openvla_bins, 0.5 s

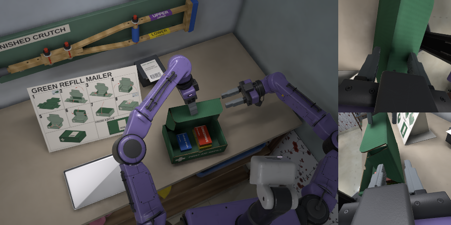R 235 -50 1366, -94 34 6, -26 -81 52, 38. L 84 -25 1295, 24 63 74, 32 66 -68, 55. Base. Camera 2110, 7 -51 -85

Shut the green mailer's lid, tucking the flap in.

140 121 151 94 189 122 122 130 131 124 130 125 137 120 128 128 128
